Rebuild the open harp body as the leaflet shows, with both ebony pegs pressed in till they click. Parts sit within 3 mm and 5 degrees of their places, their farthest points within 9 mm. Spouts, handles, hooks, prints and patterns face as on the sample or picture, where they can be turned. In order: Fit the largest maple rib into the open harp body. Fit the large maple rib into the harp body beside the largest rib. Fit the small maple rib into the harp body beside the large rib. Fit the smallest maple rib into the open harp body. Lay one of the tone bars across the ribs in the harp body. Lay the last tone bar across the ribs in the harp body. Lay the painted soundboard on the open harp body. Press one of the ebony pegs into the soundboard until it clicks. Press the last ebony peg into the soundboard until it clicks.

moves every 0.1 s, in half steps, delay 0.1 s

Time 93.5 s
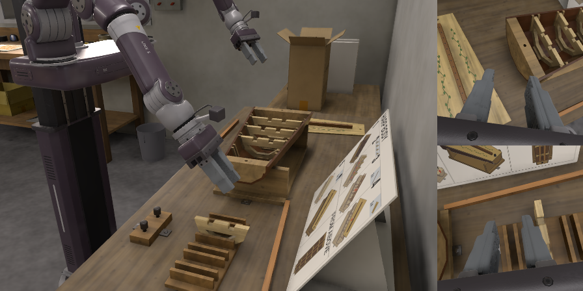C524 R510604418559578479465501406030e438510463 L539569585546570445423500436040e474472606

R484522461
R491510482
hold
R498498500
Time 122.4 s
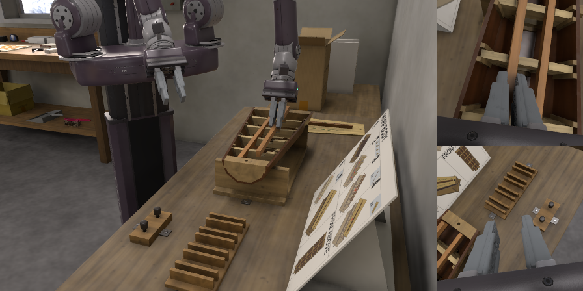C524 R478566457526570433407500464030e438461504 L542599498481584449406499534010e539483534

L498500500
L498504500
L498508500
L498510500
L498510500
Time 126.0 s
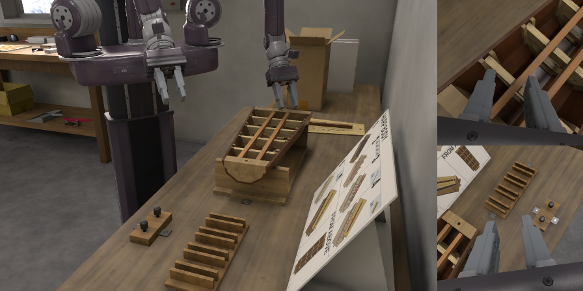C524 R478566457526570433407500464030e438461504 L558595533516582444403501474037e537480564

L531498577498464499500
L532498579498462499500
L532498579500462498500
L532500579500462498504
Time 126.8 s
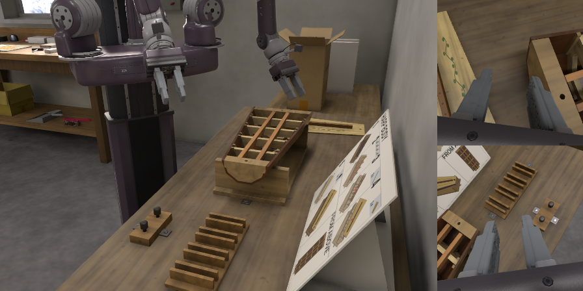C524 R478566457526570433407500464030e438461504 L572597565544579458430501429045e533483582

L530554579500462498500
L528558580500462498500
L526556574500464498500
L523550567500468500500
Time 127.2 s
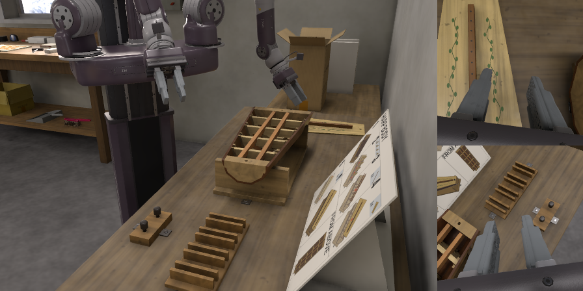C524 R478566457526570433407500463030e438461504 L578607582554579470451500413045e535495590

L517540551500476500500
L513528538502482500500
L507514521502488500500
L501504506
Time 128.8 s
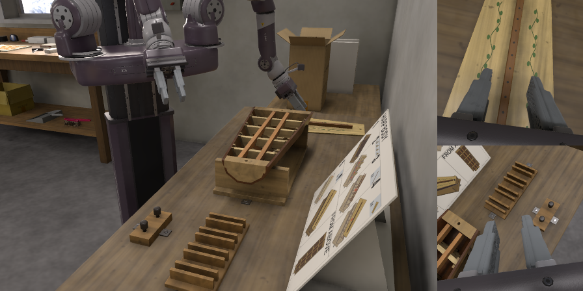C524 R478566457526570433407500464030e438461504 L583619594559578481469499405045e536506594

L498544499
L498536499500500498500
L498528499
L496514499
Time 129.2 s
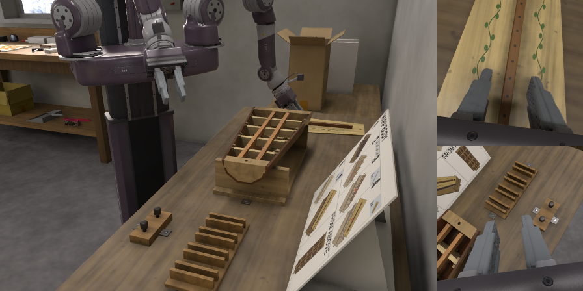C524 R478566457526570433407500464030e438461504 L583628594559578480469499405045e537515595

L498504499
hold
L498498500500500500460
L498498500500500500460
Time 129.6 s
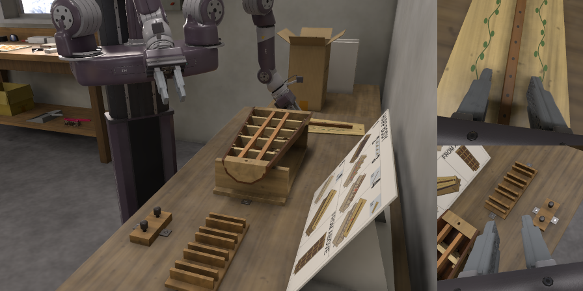C524 R478566457526570433407500464030e438461504 L583630594559578480469499405044e537517596

L498498499500500500470
L500498498
hold
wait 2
L498468499
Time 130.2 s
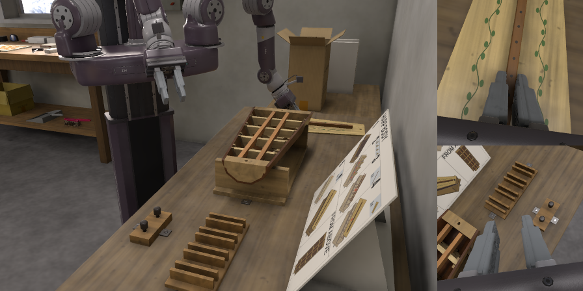C524 R478566457526570433407500464030e438461504 L583630594559578480469499405012e537517596

L498436500
L498408499
L500392498
L499384496
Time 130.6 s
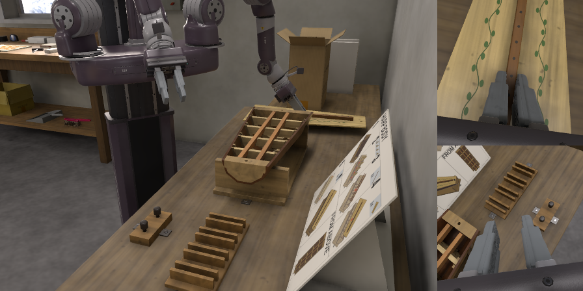C524 R478566457526570433407500464030e438461504 L583619594559578481470500405012e536506594

L498386492500504500500
L490404476500512500500
L481426455498522500500
L472456437498530500500
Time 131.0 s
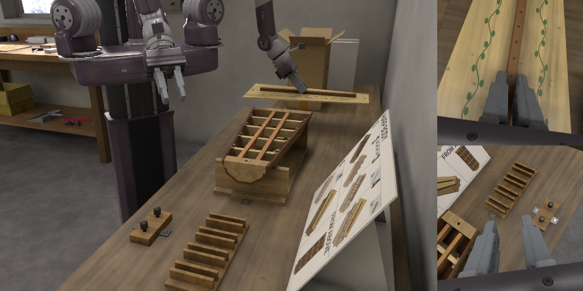C524 R478566457526570433407500464030e438461504 L582597592559578479467500406012e531486589

L467482426498536500500
L464496420498540499500
L463498418498540499500
L462498421500538500500
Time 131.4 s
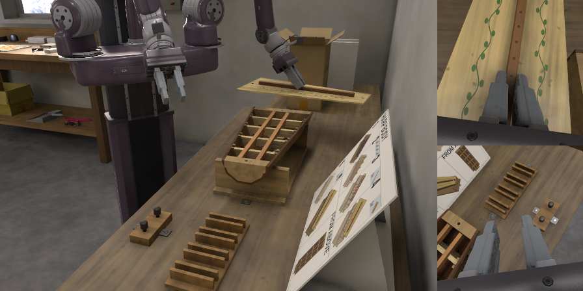C524 R478566457526570433407500464030e438461504 L576591578552578465445499417012e529480586

L460498419500538500500
L460498419500540500500
L460498421498540500500
L460498421498540500500
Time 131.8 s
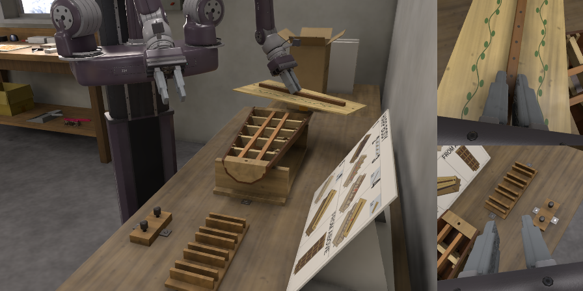C524 R478566457526570433407500464030e438461504 L568591562540578453424500435012e531479580

L460498421498538500500
L458498422500538500500
L458498422498540500500
L459498424498540499500
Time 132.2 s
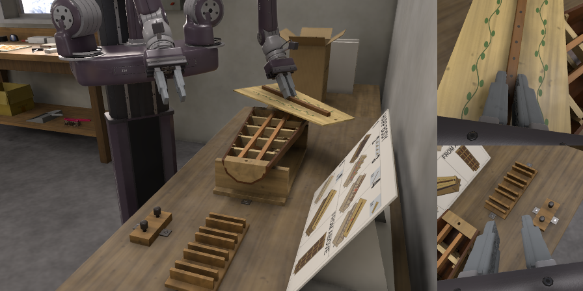C524 R478566457526570433407500464030e438461504 L561591546525578443409499458012e533478573

L459498424498540499500
L459496424498538500500
L459496424498538500500
L457496424500538500500
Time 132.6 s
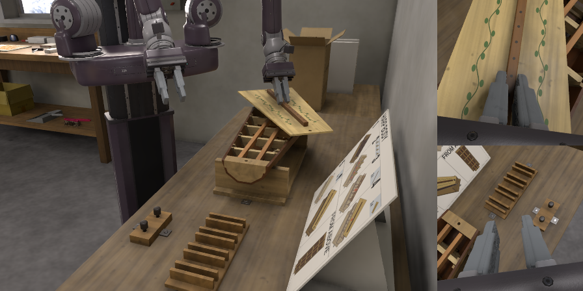C524 R478566457526570433407500464030e438461504 L553591530509578438401499485012e535478564

L457498424500540500500
L459498426498540500500
L460498430498538499500
L461502435498534500500
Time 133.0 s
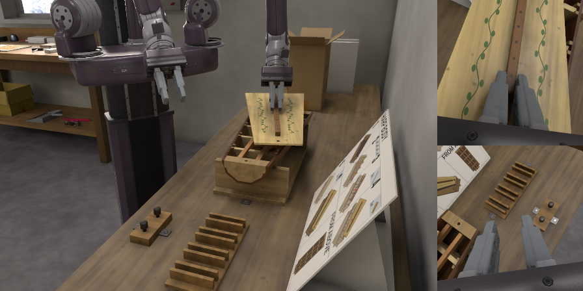C524 R478566457526570433407500464030e438461504 L545592515491578438401499514012e537478552

L468508446498528500500
L479518466498518500500
L490526484
L495518495
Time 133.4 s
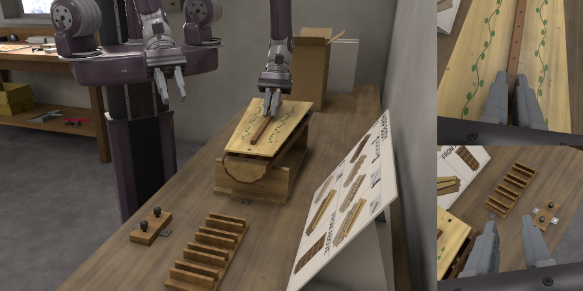C524 R478566457526570433407500464030e438461504 L539594504479578441406499533012e538481542

L496506501500502500500
L498498500500502498500
L498498500
hold
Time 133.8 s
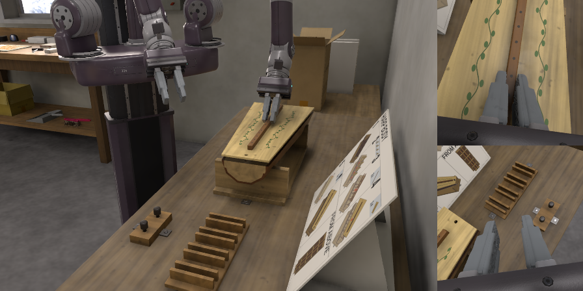C524 R478566457526570433407500464030e438461504 L538597503478578441406499534012e539484541

hold
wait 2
L496496501
hold
hold
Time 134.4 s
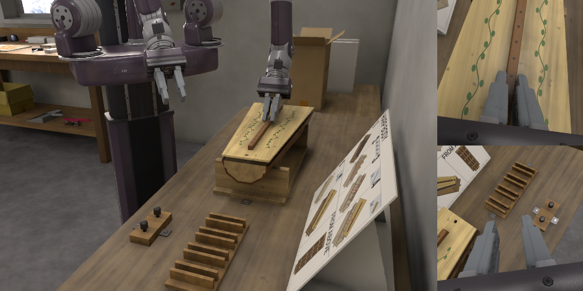C524 R478566457526570433407500464030e438461504 L538597503478578441406500534012e539484541

hold
L498502500
L499506502
L497508503
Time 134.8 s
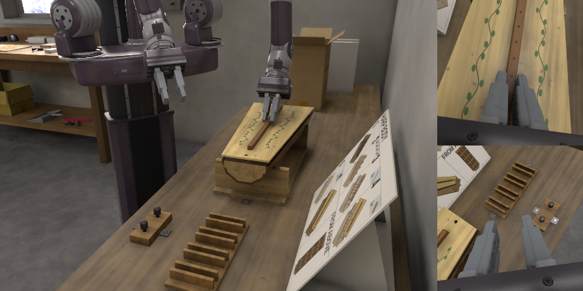C524 R478566457526570433407500464030e438461504 L538597503478578441406500534012e539484541

L496508501
L496508501
L498506500
L498504500
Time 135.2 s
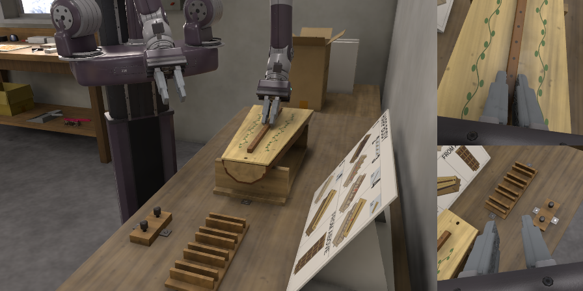C524 R478566457526570433407500464030e438461504 L538599504478578441406499534012e540486541

L498500500500500500500
L498498500
hold
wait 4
L498498500500500500518
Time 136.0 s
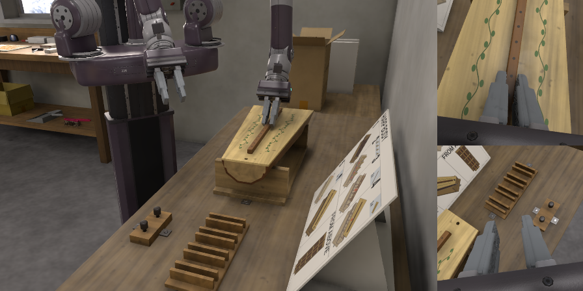C524 R478566457526570433407500464030e438461504 L538599504478578441406499534012e540486541

hold
hold
hold
R496500499502500500500 L498492500
R495508495510498500500 L498470500
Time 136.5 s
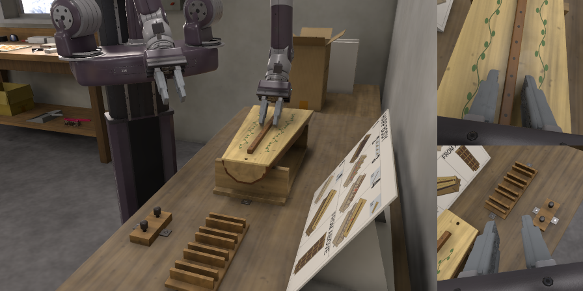C524 R478566457526570433407500464030e438461504 L538599504478578441406499534030e540486541

R491518488519498502500 L504450507500496500500
R489528482529498501500 L525450533500484500500
R487532481535496502500 L549460558498474500500
R487534482537496501500 L566472574496468499500
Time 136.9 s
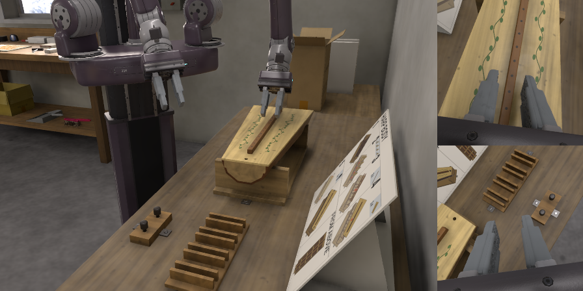C524 R477570454526578443407504463030e436461500 L541592506481578440405499530030e537479545

R489532482537496501500 L571478581498464499500
R487532481537496501500 L574482585498462499500
R486532479535496502500 L574482585498462500500
R484538475535492500500 L572482583498462500500
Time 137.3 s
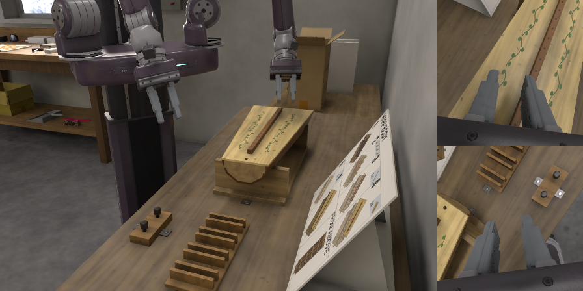C524 R475577451526591467408513463030e435463491 L555586522497576435400501505030e538476559

R482542469533484498500 L572482583498462499500
R481546464525476494500 L572480585498462499500
R482550459517472492500 L573480587498462499500
R482550459507468488500 L573480587498462499500
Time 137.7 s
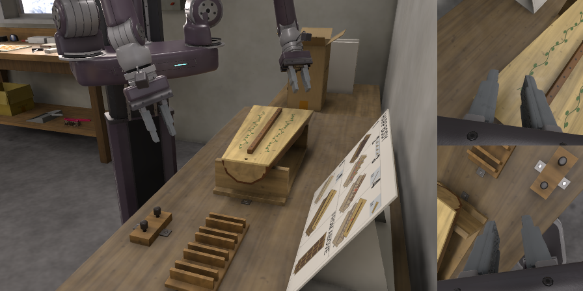C524 R472586444529595492413523457030e433472478 L570583540515574435402500479030e538475570

R484546459501466487500 L571482586498464499500
R484542461495466487500 L567482580498466499500
R485538465491466488500 L559484572498468499500
R488532468487468489500 L545488557498474499500
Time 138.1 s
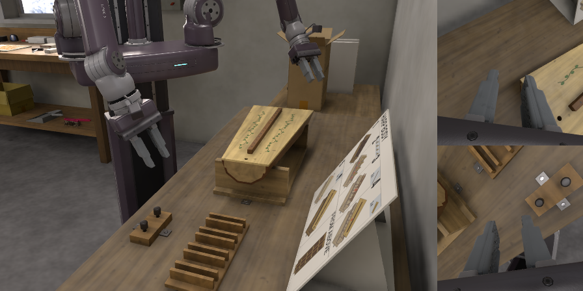C524 R469596436538593503428532438030e429485468 L585579557531573439411500455030e539476579

R488528470485468489503 L530490540500482498500
R489526474483468488500 L515494521
R492522477479470489500 L504496507500496500500
R492520477477472489500
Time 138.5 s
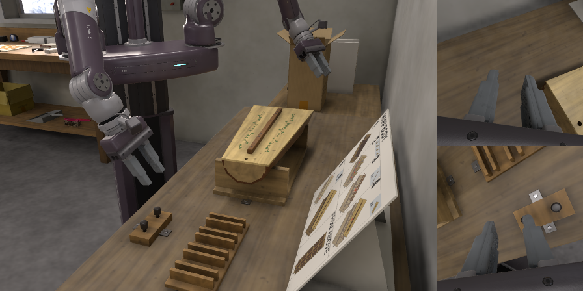C524 R467603430545589505448530420033e426495464 L593577566539572443418500443030e539476582

R490520478479472491500
R490520478479470491500
R493520479479470489503
R493520479479470489500
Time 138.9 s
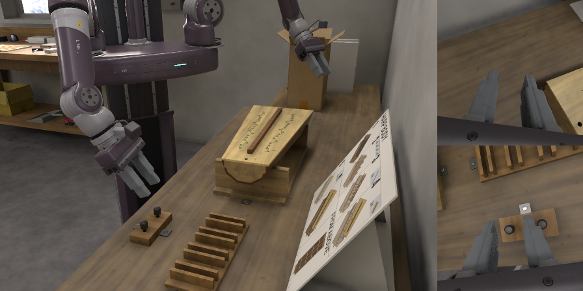C524 R466607425551586502468520407033e423502463 L593577566540572443418500443030e539476582

R491520480479472491500
R491520482481474490500
R492516483484476492500
R495512487486482493500
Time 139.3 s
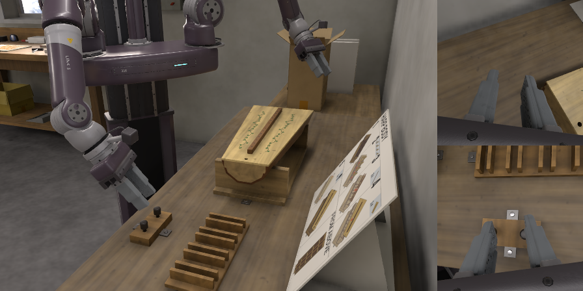C524 R464612421557582501490508401036e421510461 L593577566540572443418500443030e539476582

R496508491490488494503
R497504497495494497500
hold
hold
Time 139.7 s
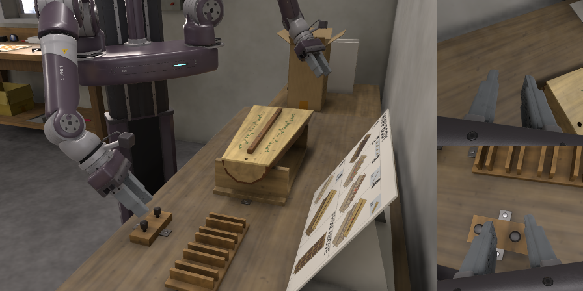C524 R464614419560580501500501400036e419514460 L593577566540572443418500443030e539476582

R498498500500500500503
hold
hold
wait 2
R496500501
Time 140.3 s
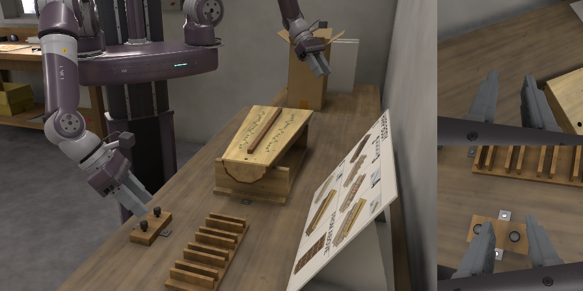C524 R464614418560580501500501400039e419514460 L593577566540572443418500443030e539476582

hold
hold
R498502499
R498522499
R498542500
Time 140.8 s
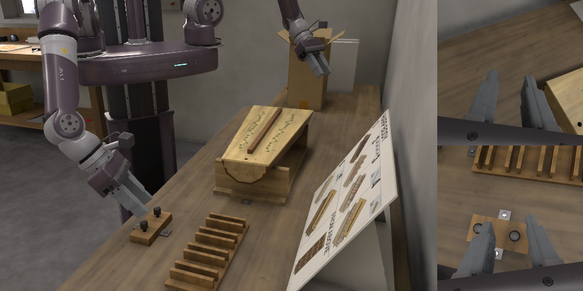C524 R464614418560580501500501400039e419514460 L593577566540572443418500443030e539476582

R500548500
R500540500 L498498500
R498524500
hold
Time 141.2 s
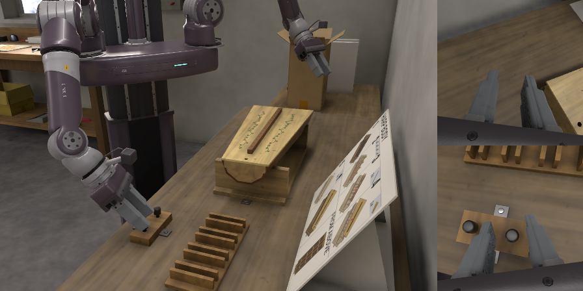C524 R464624418560580502500502400039e420522458 L593577566540572443418500443030e539476582

hold
R496498501500500500461
hold
hold
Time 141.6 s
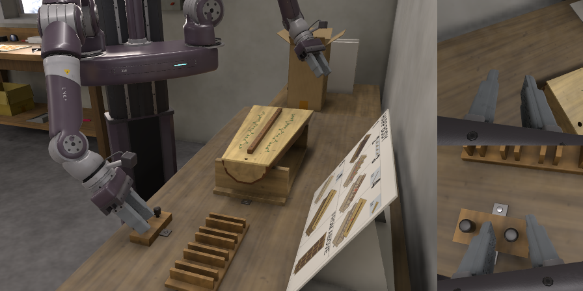C524 R464625418560580501500501400030e420523458 L593577566540572443418500443030e539476582

hold
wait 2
R500476500
R500450502
R505422505
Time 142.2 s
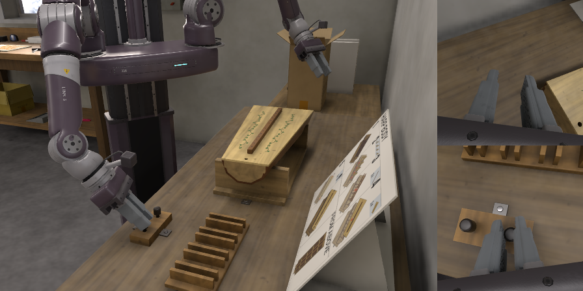C524 R464623418560580501500501400015e420521458 L593577566540572443418500443030e539476582

R511406510
R522398515
R534402522
R546408528e515438544
